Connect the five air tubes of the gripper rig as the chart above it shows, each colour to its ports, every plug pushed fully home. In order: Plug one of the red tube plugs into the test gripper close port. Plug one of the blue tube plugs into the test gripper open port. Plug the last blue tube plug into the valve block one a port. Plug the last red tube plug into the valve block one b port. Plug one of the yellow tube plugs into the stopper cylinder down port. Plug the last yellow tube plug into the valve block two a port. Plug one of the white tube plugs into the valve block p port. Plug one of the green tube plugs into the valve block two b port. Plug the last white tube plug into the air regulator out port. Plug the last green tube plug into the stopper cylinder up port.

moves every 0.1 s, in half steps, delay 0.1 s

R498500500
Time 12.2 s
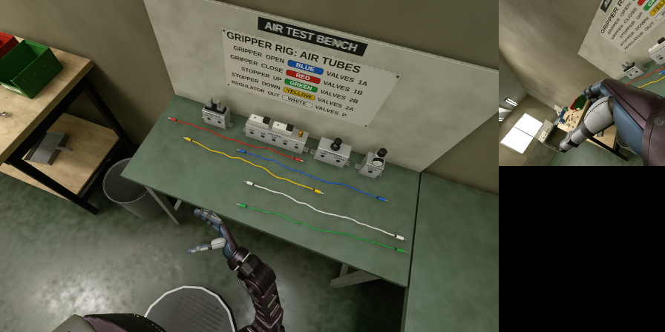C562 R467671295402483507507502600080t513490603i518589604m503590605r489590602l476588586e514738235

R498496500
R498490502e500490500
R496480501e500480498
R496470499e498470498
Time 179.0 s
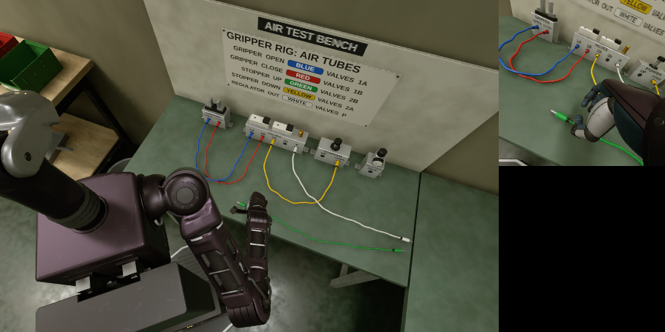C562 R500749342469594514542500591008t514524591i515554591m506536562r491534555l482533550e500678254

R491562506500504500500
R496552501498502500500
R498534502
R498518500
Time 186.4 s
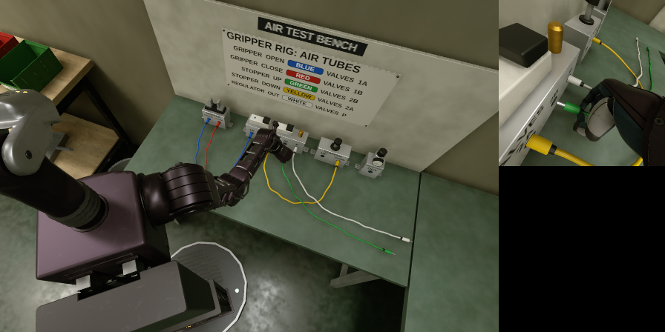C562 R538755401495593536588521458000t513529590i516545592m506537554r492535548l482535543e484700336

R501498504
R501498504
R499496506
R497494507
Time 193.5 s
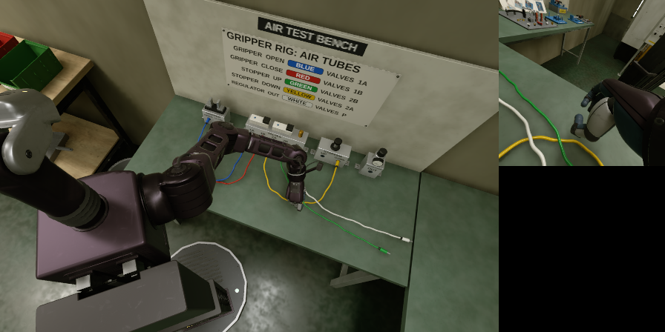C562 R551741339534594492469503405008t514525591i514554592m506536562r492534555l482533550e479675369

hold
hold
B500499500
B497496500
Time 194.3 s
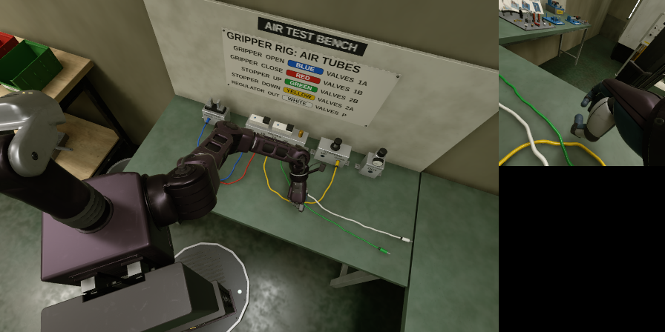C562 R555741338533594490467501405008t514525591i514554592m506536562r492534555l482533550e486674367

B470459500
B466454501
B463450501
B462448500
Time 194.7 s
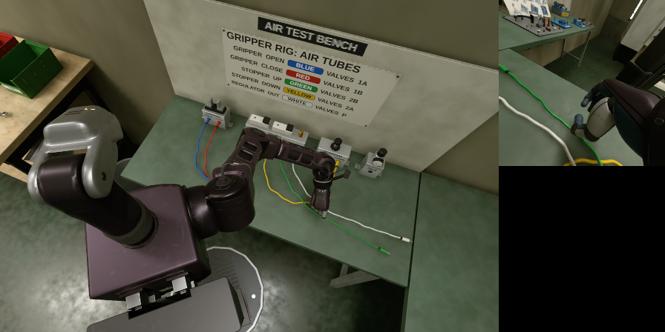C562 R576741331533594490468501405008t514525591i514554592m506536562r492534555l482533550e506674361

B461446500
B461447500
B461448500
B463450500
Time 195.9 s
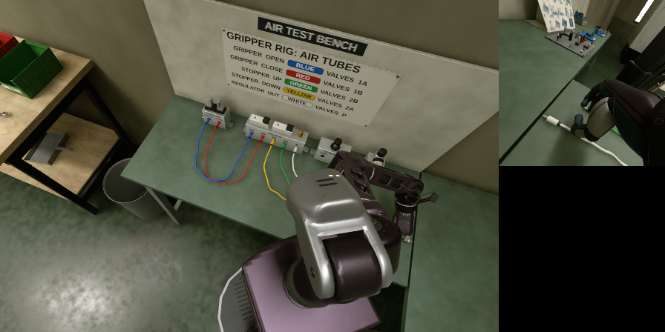C562 R640741311533594490468501405008t514525591i514554592m506536562r492534555l482533550e569674341

hold
R504512503 B500500500
R514522501
R515522499
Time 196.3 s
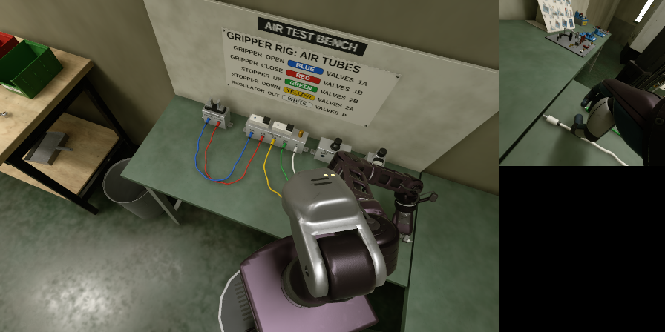C562 R640742312533594490468501405008t514525591i514554592m506536562r492534555l482533550e570675340

R506514499502498498500
R500506500
R498502500
hold
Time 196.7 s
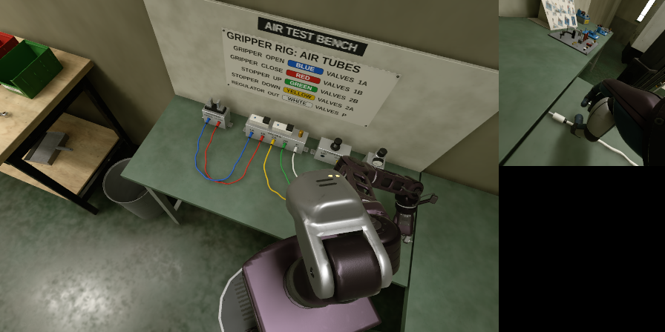C562 R642745312533594491469502405008t514525591i514554592m506536562r492534555l482533550e572677338

hold
R498500500
hold
hold
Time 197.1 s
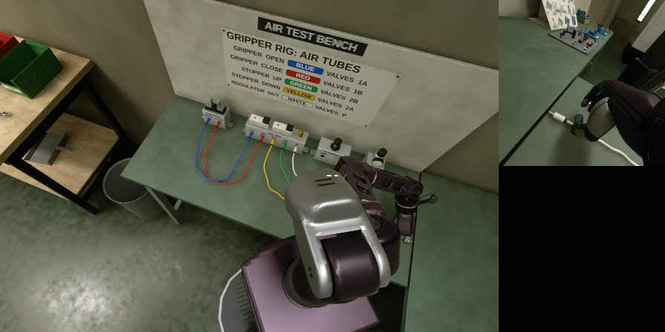C562 R643746312533594491469502405008t514525591i514554592m506536562r492534555l482533550e573677338

hold
R511524494
R520550492500502500500
R518562491
R507560495
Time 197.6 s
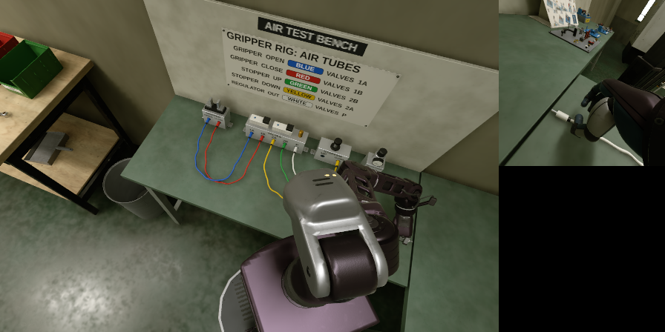C562 R645751311533594490468502405008t514525591i514554592m506536562r492534555l482533550e577680335

R501548496
R498534498
R498518500
hold
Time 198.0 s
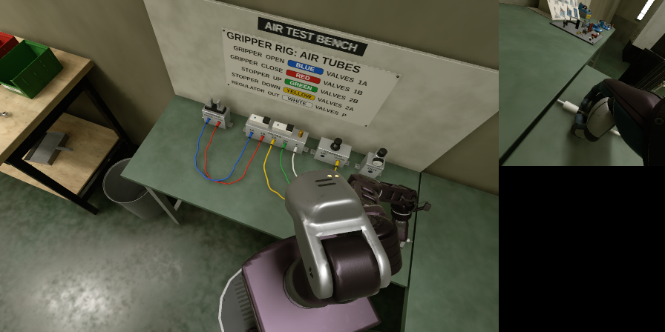C562 R646762310533594490468502405008t514525591i514554592m506536562r492534555l482533550e582685327

hold
Rt500504500i500495500
hold
hold
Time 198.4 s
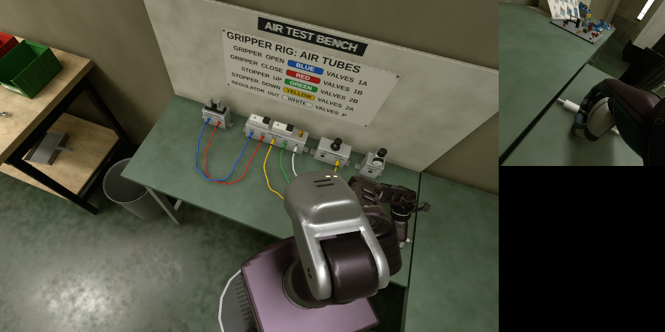C562 R646762310533594490468502405005t515527590i515552591m506536562r492534555l482533550e583685327

Rt500502500i501496500
Ri501496500
Rt500502501
Rt500501499i500499499l500500499
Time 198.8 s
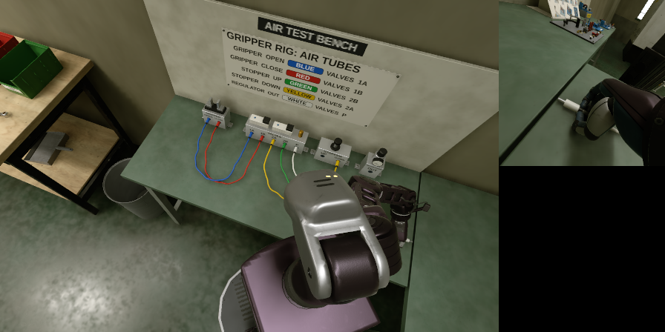C562 R646762310533594491468502405000t515529590i516547591m506536562r492534555l482533550e583685327

Rt500506497i500494497m500500498r500500498l500500498
R498500500t501509495i502491495m500500497l501500498
R498484500502496500500i502491496r500500497l501500498
R498466500503492496500t500507497i500493497m500500497l501501498e474482530
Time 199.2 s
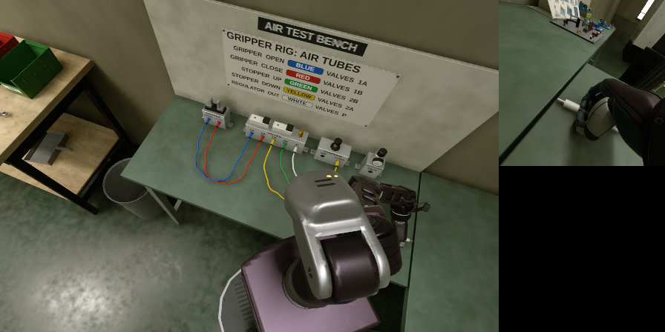C562 R646762310533594491468502405000t515530589i518546591m506536560r492534554l482533548e582685327

R496454501506484489500t500504499i497496499r500500498
R491454504509476483500m500500497r500500498l500500498
R488458510509470483500t501505498i501495498r500500498l500500498
R484464517511468484500t501507497i501493496m500500497r500500498
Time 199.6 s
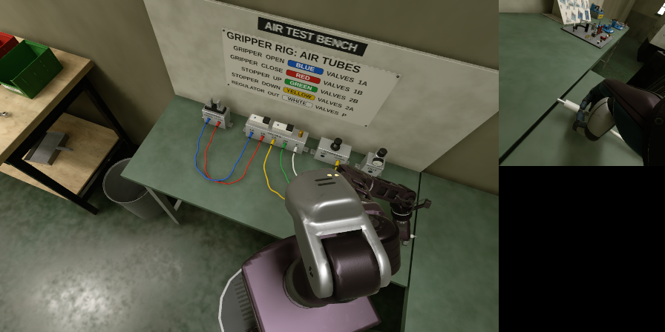C562 R645753312541591501482510402000t514529590i516546592m506536557r492534551l482533546e572682334

R479474522513468484500t502508497r500500498l500500498
R476482528513468486500t501505498i501495498m500500498r500500498
R473488532510466490500i501496498m500501499r500501498l500501499
R473492532512466490500
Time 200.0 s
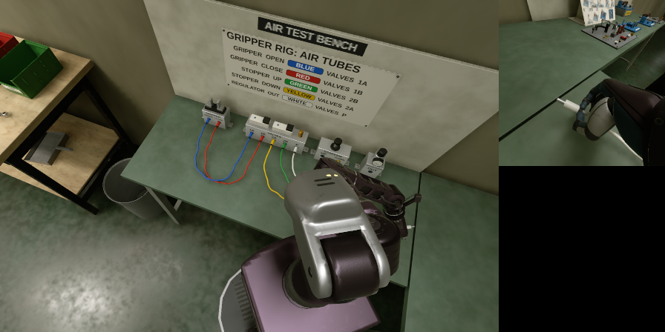C562 R642748318547586520507519402000t514530590i516546592m506537554r492534549l482533544e558679338

R471494533512466492500
R471496533511464494500r499501500
R471498535511464498500
R471500535510464500500i501495498e461516478
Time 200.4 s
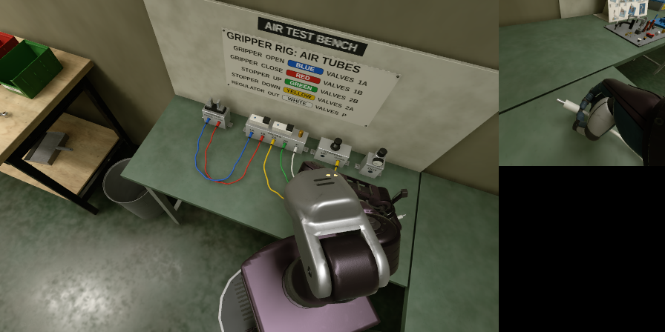C562 R636747326544581539533526409000t514530590i516546592m506537554r492535548l482534544e547680336

R471500535508464502500e469512482
R472500537507464503500e475512483
R472502537505462505500e481510484
R472502537505462507500e488506489
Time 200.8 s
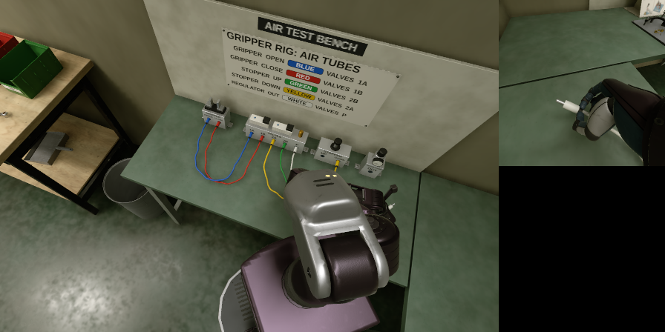C562 R629747334530579553555532423000t514529591i516546592m506537554r491535548l482534544e539683332

R472502539502462509500e493500497
R474502540500464508500e500496502
R478502541496464509500e506492509
R480504541494466511500e515488517
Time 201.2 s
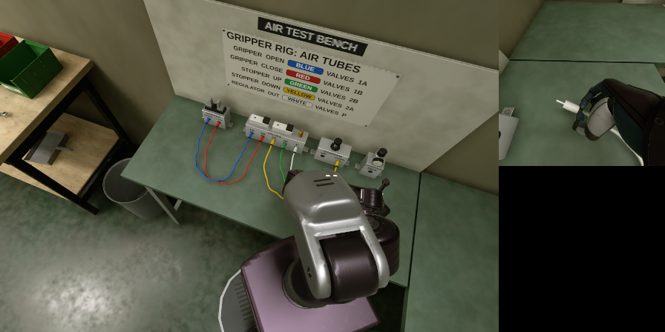C562 R623748343509580559572536440000t514529591i516546592m506537554r491535548l482534544e538683331

R484506542491466513500e522484523
R490508543489466512500e529488520
R497510544488468512500
R506512542486470511500
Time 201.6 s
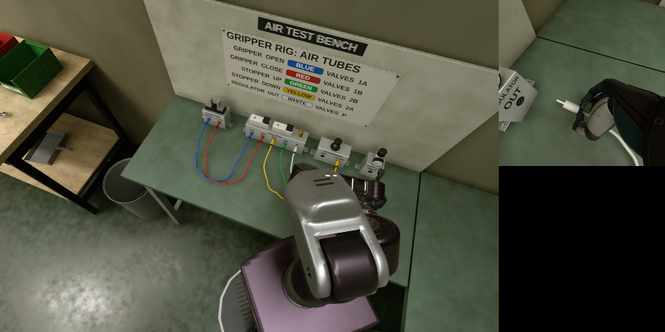C562 R620750352488584553581539457000t514529591i516546592m506537554r491535548l482534544e542680335

R511514537490478508500
R512512531495488505500
R507506518498496502500
hold
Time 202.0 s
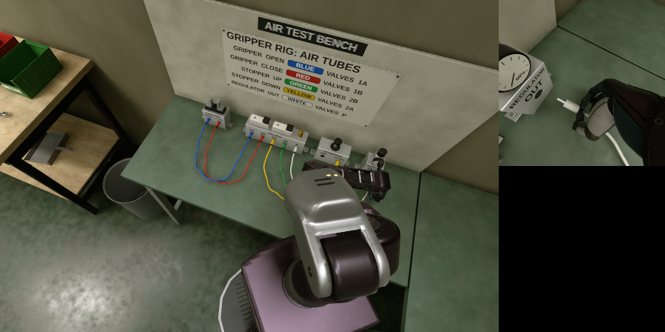C562 R622753360476586545584541466000t514529591i516546592m506537554r491535548l482534544e549680337

R498498500
hold
hold
R501506515496500501500
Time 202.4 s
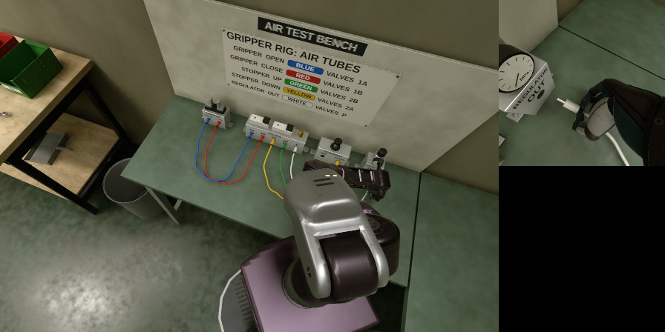C562 R622753360476586545584541465000t514529591i516546592m506537554r491535548l482534544e550680337

R501510529491500502500
R502506529493500503500
R504502519
R502498509
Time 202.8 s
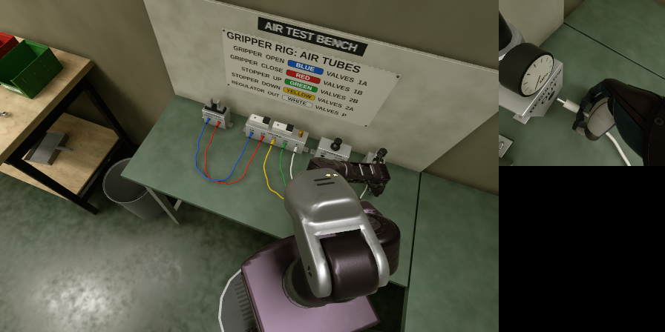C562 R623755365475588541584541464000t514529591i516546592m506537554r491535548l482534544e553679339

R500498502500500500500
hold
hold
hold
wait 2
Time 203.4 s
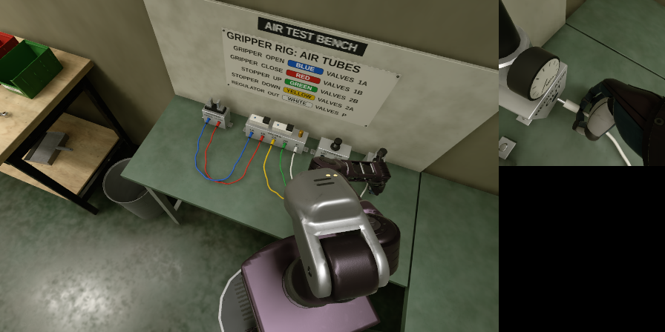C562 R623755366475588541584541464000t514529591i516546592m506537554r491535548l482534544e555678339

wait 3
R500498500
R500498502
R500498502
R501498504
R501498504
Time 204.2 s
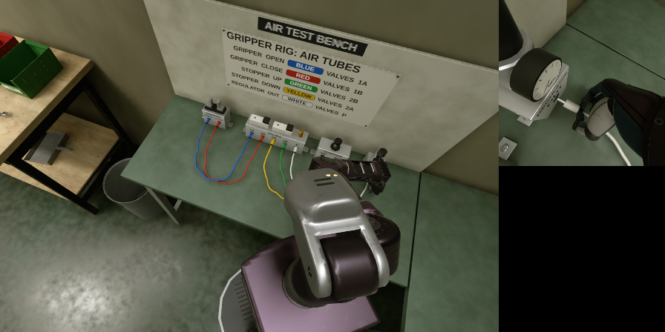C562 R623755367475588541584541464000t514529591i516546592m506537554r491535548l482534544e555678339

R501496506
R501494506
R501492506
R501490506t501506498i500494497
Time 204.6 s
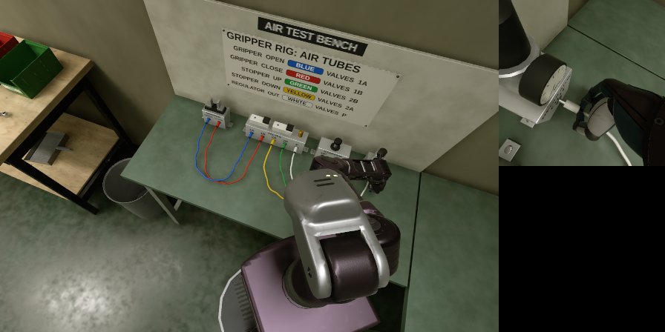C562 R624754368475588541584541464000t514529590i516546592m506537554r491535548l482534544e556678339

Rt502507497i501493496r500501499
R499496504t502508496i501492495l500501499
Rt502509496m500500499
Rt502510495i502491494
